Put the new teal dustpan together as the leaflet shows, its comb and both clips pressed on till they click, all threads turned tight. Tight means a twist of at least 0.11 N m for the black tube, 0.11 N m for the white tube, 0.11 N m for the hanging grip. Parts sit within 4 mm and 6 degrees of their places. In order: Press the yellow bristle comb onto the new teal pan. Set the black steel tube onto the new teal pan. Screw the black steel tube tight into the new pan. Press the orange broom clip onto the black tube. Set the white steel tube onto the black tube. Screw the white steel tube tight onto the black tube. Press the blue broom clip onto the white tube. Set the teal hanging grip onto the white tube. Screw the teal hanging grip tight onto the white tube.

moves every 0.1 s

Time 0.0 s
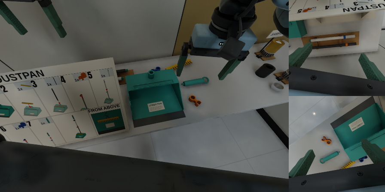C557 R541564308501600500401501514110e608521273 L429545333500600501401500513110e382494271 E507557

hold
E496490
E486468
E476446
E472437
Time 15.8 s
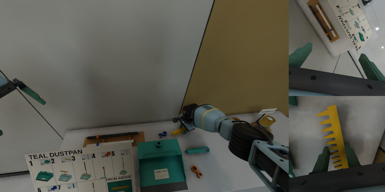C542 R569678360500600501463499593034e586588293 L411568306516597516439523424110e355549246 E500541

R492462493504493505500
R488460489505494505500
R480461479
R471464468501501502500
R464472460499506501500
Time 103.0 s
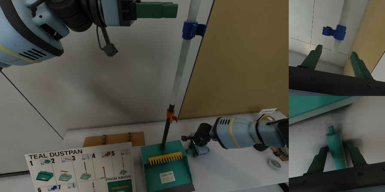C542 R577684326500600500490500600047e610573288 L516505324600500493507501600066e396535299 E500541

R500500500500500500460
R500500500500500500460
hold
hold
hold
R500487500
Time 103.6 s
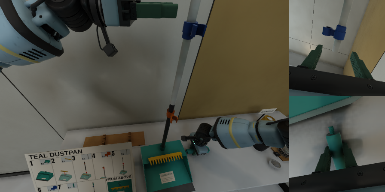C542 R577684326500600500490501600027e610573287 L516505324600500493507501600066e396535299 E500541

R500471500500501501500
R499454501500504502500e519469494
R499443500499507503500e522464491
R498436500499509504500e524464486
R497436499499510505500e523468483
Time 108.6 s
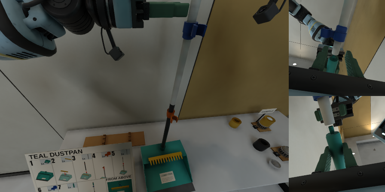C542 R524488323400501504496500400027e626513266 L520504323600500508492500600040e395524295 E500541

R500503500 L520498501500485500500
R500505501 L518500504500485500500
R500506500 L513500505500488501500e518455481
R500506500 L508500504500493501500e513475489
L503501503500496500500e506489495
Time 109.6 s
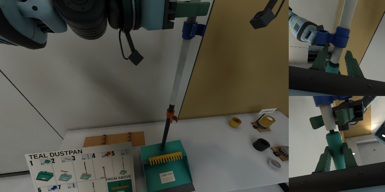C542 R524490323400500504496500400027e626514266 L529504324595499530470500595040e403499285 E500541

R500500500500500500508
hold
hold
hold
R500500501
R500501505
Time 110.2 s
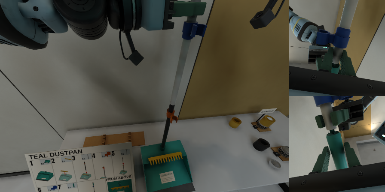C542 R524490323400500504496500400035e626514266 L529504324595499530470500595018e403499286 E500541

R498503508
R487502506500500501500
R475502505
R468501503
R469501501
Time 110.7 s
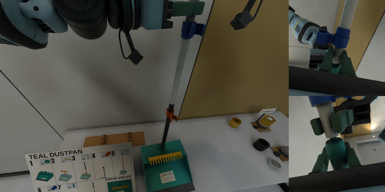C542 R514491325400500503497500400035e622513271 L528504325595499530470500595018e403500286 E500541

R480500493
R495500486500500500500
R513499487
R526500494
R532500497e515504483
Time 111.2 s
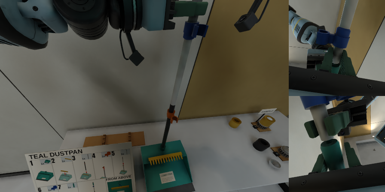C542 R517491322400500503497500400035e623513269 L529504323596499529471499596018e403499286 E500541

R530500499e513503484
R519499506e505503495 L498500503
R505499514
R488500513
R474501507
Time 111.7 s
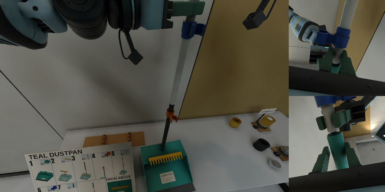C542 R521490325400500502498500400035e624513268 L528504325595499530470501595018e402500286 E500541

R468501503
R470500501
R481500493
R495500486
R513500488 L501500499500501501500
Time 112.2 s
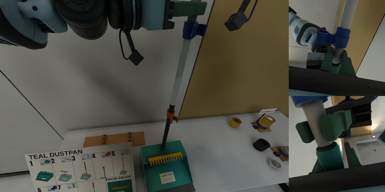C542 R511490322400500503497500400035e621511271 L529504324596499530470500596018e403499286 E500541

R525500494
R531500498 L499500503
R530500499
R520500507
R506499514
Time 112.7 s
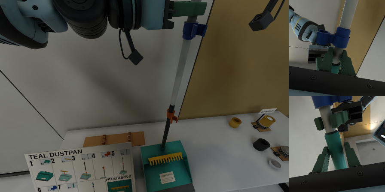C542 R524491323400500503497500400035e626515266 L529504324596500529471500596018e402500286 E500541

R487500512
R474500506
R468501504 L501500496501501500500
R470500501e485490511
R481500493 L502500496
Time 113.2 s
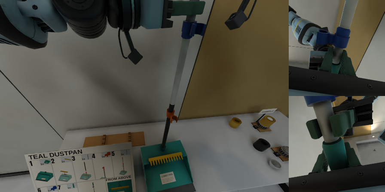C542 R511490324400500503497500400035e620511271 L528504324596500529471501596018e403500286 E500541

R495500486
R512499488
R525500494
R532500498
R531500499
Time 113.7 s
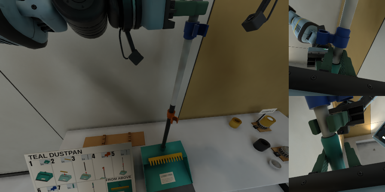C542 R519490321400500503497500400035e625513266 L529504323596500528472499596018e403500286 E500541

R519500507
R505499514
R487500513 L499500501500500500500
R474500507
R468501503 L501500496
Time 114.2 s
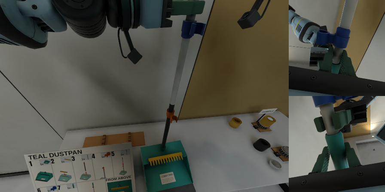C542 R517490325400500502498500400035e623513269 L528504325596500529471500596018e402500286 E500541

R469501501
R480501493
R493501486
R512500488
R525500494e514504485
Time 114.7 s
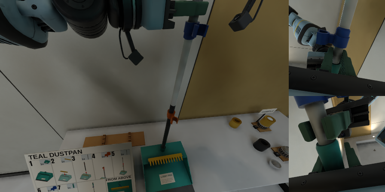C542 R514490321400500503497500400035e622512270 L529504323596500528472499596018e403500286 E500541

R532500498e516506483 L499499504499500499500
R531499500e514506485 L498500504
R521501508
R506499514
R488500512
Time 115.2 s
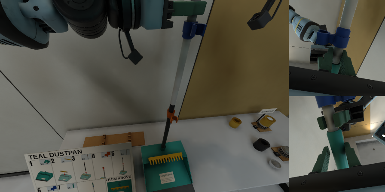C542 R523490324400500503497500400035e625514266 L528504324596500528472500596018e402501287 E500541

R474500506
R467501503 L501500496
R468501501
R479501493
R493501486
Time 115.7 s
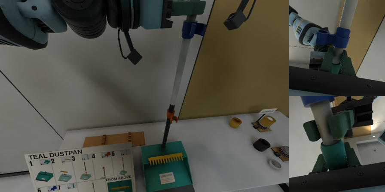C542 R511490323400500503497500400035e620511271 L529504324596499528472500596018e402501286 E500541

R511500488
R525500495
R532499498
R531499499500498500500
R519500501500489500500
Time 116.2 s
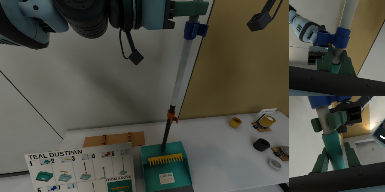C542 R523490321400499500500500400035e626514266 L529504323596500527473500596018e403501287 E500541

R505500504500480500500e481500525
R498501505500484500500
hold
hold
R501499498
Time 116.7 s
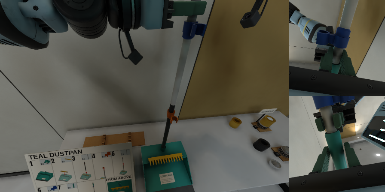C542 R523490322402500482518500402035e620514273 L529504324596500528472500596018e402501287 E500541

hold
hold
R498500502 L499499501
R498500501 L499499501
hold
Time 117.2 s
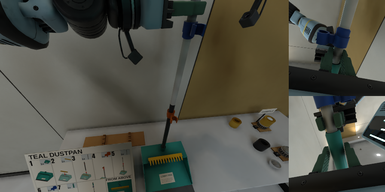C542 R523490322402500482518500402035e620514273 L529504324596500528472500596018e402501287 E500541

hold
hold
R500500500500500500496
hold
R500500500500500500496
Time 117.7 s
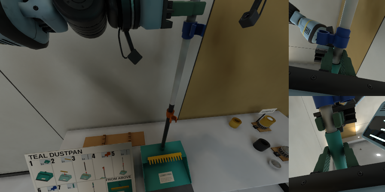C542 R523490322402500482518500402029e620514273 L529504324596500528472500596018e402501287 E500541

hold
R500500501500501500496
R500500501500502500500
R500500501500503500496
R500500501500508500500
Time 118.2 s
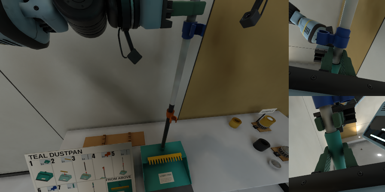C542 R523490322401500485515500401028e621514273 L529504324596500527473500596018e402502287 E500541

R500500502500513500500
R500500502500517500500
R500500502500518500500 L500499499500499500500
R500500502500517500500
R500500503500516500500
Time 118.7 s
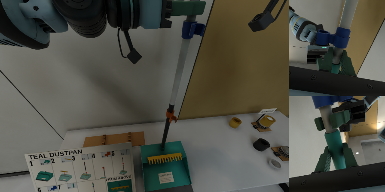C542 R523490323401499511489500401028e627513264 L528504324596500527473500596018e402502287 E500541

R501500503500515500500
R501500502501513500500
R501500501501508500500
hold
R500500502500502500506
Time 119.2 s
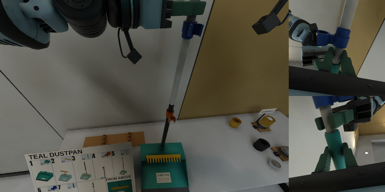C542 R523490324404499527473500404027e629512258 L529504324596500527473500596018e402502287 E500541

hold
L500499500
R500500500
hold
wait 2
R499500501500501499523 L500499500500499500530
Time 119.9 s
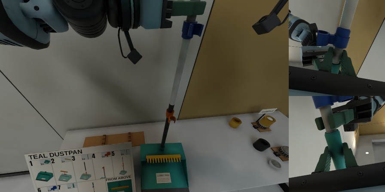C542 R523490324404499527473500404027e629512258 L529504324596500527473500596018e402502287 E500541

hold
hold
hold
hold
hold
L499500500
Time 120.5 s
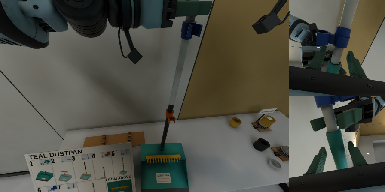C542 R523490324404500528472500404050e629511258 L529504324596500527473500596048e402501287 E500541

hold
R506500498 L494500498
R515500496 L486500495
R526501493 L474501492
R536502489 L462503489
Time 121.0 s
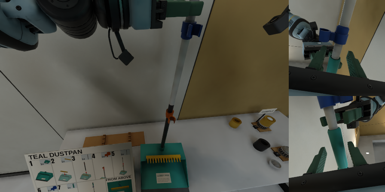C542 R529491322404500528472500404050e632513254 L522504322596500528472500596048e396503284 E500541

R542506487 L455507489
R542512485e521533477 L453512490
R540516486e518535480 L456516493
R536517488 L461517495
R528515489 L469514496
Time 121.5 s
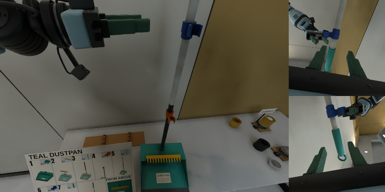C542 R550497315404500528472500404050e642529241 L499510318596500528472500596048e375517274 E500541

R520512491 L477511497
R512507495 L486507498
R505503498
hold
hold
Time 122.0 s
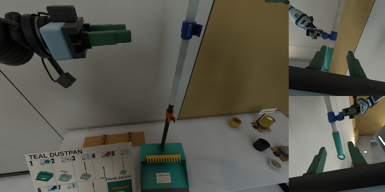C542 R556501312404500528472500404050e643534237 L492514317596500528472500596048e370523270 E500541

hold
L500500500
hold
R501499499
L501500499
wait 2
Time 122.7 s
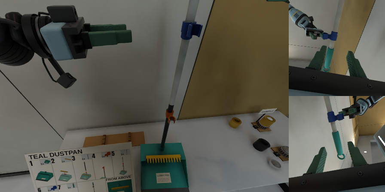C542 R556500312404500528472500404050e643534237 L492514317596500528472500596048e370522270 E500541

hold
hold
hold
hold
hold
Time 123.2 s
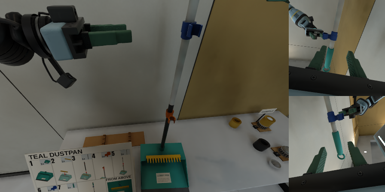C542 R556500312404500528472500404050e643534237 L492514317596500528472500596048e370522270 E500541

hold
hold
hold
hold
hold
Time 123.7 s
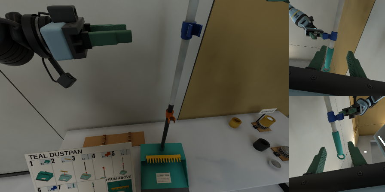C542 R556500312404500528472500404050e643534237 L492514317596500528472500596048e370522270 E500541

done
